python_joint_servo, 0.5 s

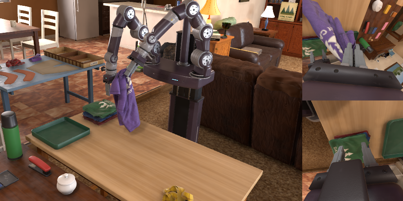R joints 8 45 -13 132 0 17 -99, 394 -238 1016, 0 0 -100, 100 1 0, 48. L joints -29 5 21 105 -12 14 -50, 476 -31 1206, 52 -23 -82, 85 7 52, 8. Torso joints 836. Base. Camera 1603 943 1711, -74 -53 -40, -60 80 5
right.servo_j([0.145, 0.779, -0.226, 2.296, 0.003, 0.292, -1.727])
right.gripper.move(0.048)
left.servo_j([-0.511, 0.090, 0.373, 1.835, -0.213, 0.243, -0.866])
left.gripper.move(0.008)
torso.move(0.836)
base.move(0.000, 0.000, 0.000)

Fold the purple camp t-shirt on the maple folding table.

right.servo_j([0.123, 0.804, -0.219, 2.278, 0.004, 0.279, -1.705])
right.gripper.move(0.049)
left.servo_j([-0.347, 0.122, 0.386, 1.895, 0.106, 0.238, -1.315])
left.gripper.move(0.005)
